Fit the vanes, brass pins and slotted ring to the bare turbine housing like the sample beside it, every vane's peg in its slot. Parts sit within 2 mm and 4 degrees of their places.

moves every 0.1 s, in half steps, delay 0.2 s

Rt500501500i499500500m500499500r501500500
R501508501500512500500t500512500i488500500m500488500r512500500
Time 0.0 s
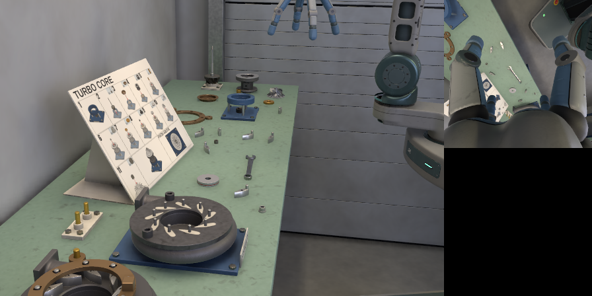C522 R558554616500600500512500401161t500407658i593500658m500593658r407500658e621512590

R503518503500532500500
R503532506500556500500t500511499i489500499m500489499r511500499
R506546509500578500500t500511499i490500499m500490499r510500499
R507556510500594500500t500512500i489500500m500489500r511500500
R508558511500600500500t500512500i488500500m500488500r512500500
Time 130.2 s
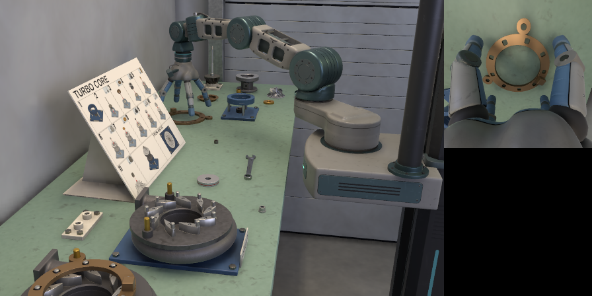C522 R466631691500600500464500593161t500406658i594500658m500593657r407500658e519559642

R501508499
R501518499
R501528499
R501532499
R501530499e504516504
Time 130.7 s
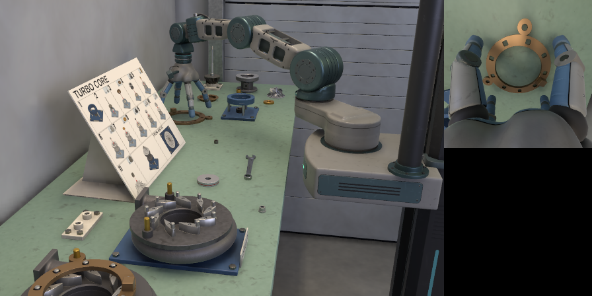C522 R466633690500600500464500593161t500406658i594500658m500593657r407500658e519560642

R500526500
R500520500
R500512500
R500506500
hold
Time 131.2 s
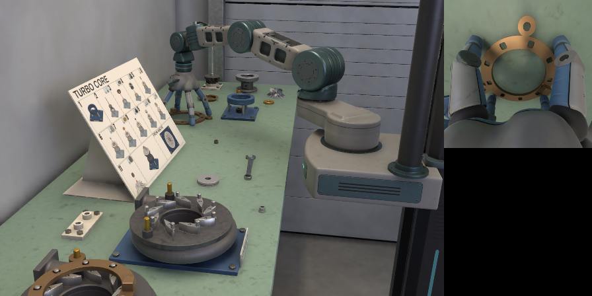C522 R466640690500600500464500593161t500406658i594500658m500593657r406500657e519563643

hold
Rt500512500i488500500m500488500r512500500
hold
Rt500512500i489500500m500488500r512500500
Rt500511500i492500500m500501500r512500500
Rt500506502i491500503m500490503r509500503
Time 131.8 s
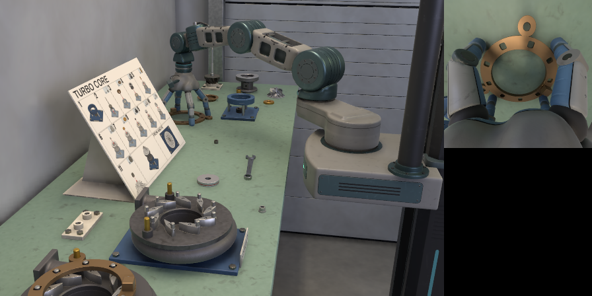C522 R466640690500600500464500593154t500414658i587500658m500587657r413500657e519563643

Rt500516504i473500505m500471505r525500505
Rt500527504i456500504m500453503r542500504
Rt500530503i453500502m500450502r546500502
R500494500
R500476500
R504442496500498500500
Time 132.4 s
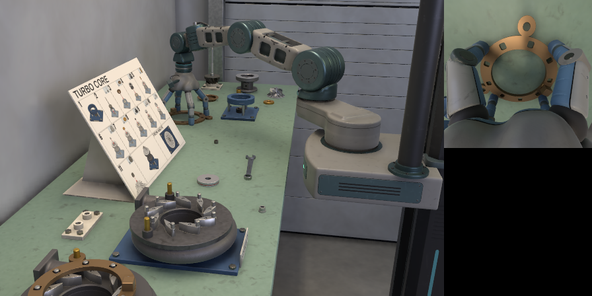C522 R466640690500600500464500593149t500418658i584500658m500585657r417500658e519563643

R514410483500494500500m500455501
R529404466500490500500t500485497i522500496m500523496r478500496
R550408440500486500500
R555434436499486499500
R530470462
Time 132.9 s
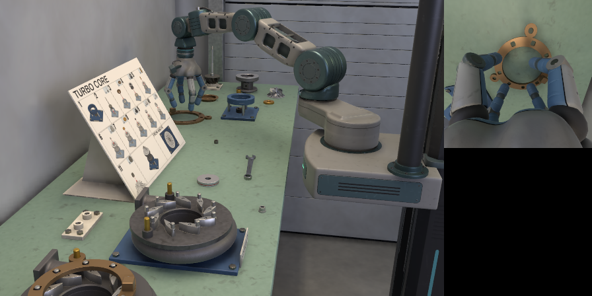C522 R469625687499600500460499592086t500442660i547500660m500546660r453500660e524551640

R507496490
Rr499500500
hold
Rt500498500i502500500m500502500r498500500
R490500510t500486500i514500500m500514500r486500500
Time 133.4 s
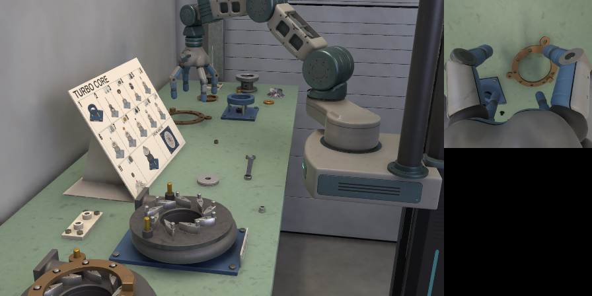C522 R476616679500600500455500589130t500426658i574500657m500574657r426500657e533539635

R480498522500502500500t500483500i519500500m500519500r481500500
R465504542500506500500t500487500
R452514554500510500500t500493500
R455538549500512500500
R471564531500512500500t500499500
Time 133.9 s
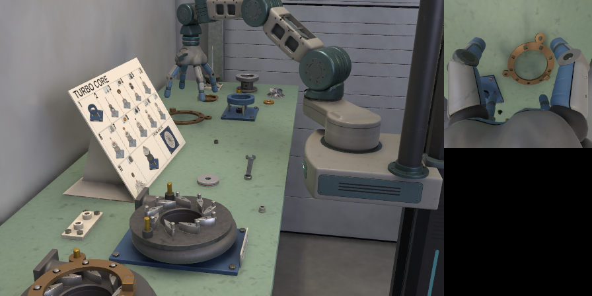C522 R473616683500600500456500590161t500409658i591500657m500591657r409500657e528544638

R487568515501510501500
R494554508
R497532503
hold
R500502500
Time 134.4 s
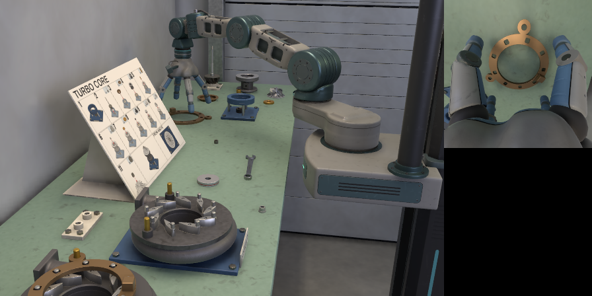C522 R466630691500600499464500593161t500407658i594500657m500594657r406500657e518560642

hold
hold
R500508500
R500518500
R500528500
R500530500
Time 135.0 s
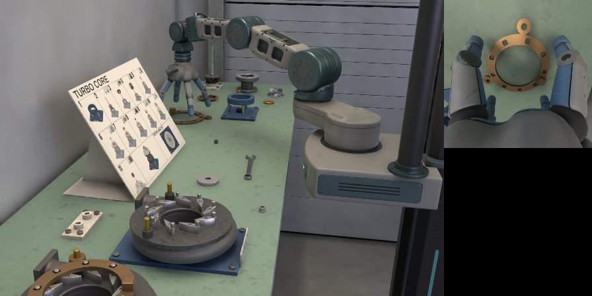C522 R466632691499600500464500593161t500407658i594500657m500594657r406500657e518560642

R500528500500498500500
R500524500
R499518501e500514503
R500512500e501512504
R500506500
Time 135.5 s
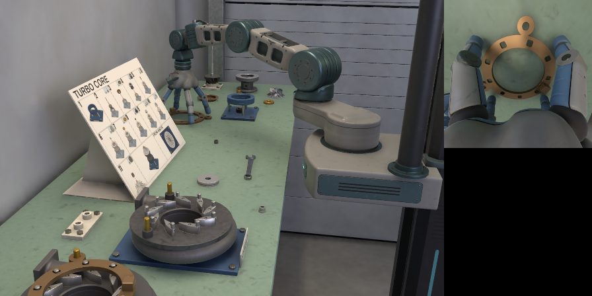C522 R466639691500600500463500593161t500407658i594500657m500594657r406500657e518563642

hold
hold
Rt500512499i487500500m500487500r513500500
Rt500512500
Rt500511500i488500500m500488500r512500500
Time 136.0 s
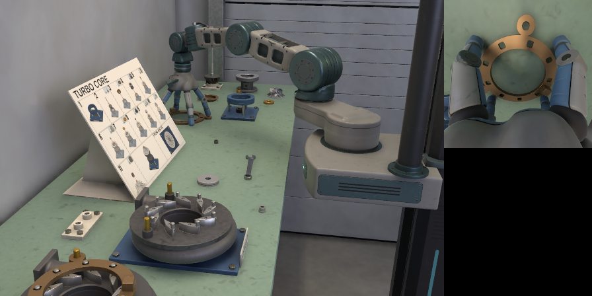C522 R466640691500600500463500593161t500409658i591500658m500592657r408500657e518564643

Rt500501500i499500500m500499500r505500500
Rt500511503i483500504m500483504r516500504
Rt500523504i465500505m500465505r533500505
Rt500532503i452500502m500452502r547500502
hold
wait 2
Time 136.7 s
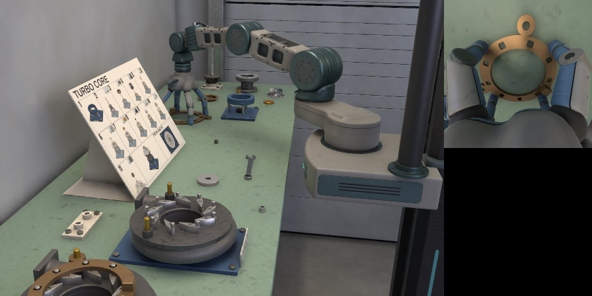C522 R466640691500600500464500593149t500417657i584500657m500584657r417500657e518564643

R500490500
R500476500
R500454497500496500500
R503450492500490497500t500522496i467500493m500467493r535500493
R513428485501480499500t500481497i529500497m500529497r472500497
R527420471500474500500i536500499m500536499r464500499
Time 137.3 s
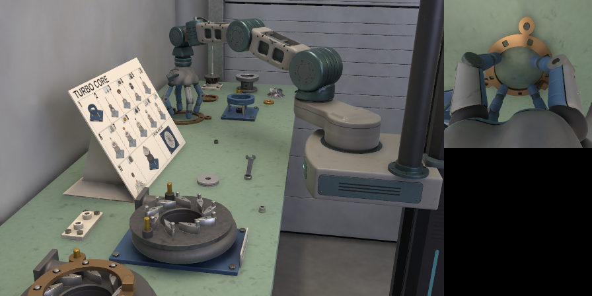C522 R466634691500600500462500592077t500446660i542500659m500542659r458500659e518562642

R524446476500482500500
R510480490
R499500499499498499500
hold
hold
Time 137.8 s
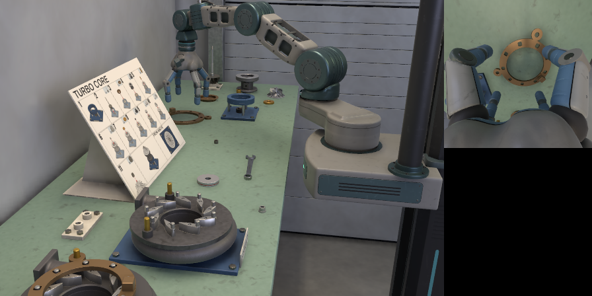C522 R469621687500600500449500586129t500426657i573500658m500573658r427500657e524549639

R494480506500504500500t500493500i508500500m500508500r492500500
R487468513500510500500t500481500i520500500m500520500r481500500
R481506518500516500500i518500500m500518500
R480556519500522500500
R486574514500518500500r496500500
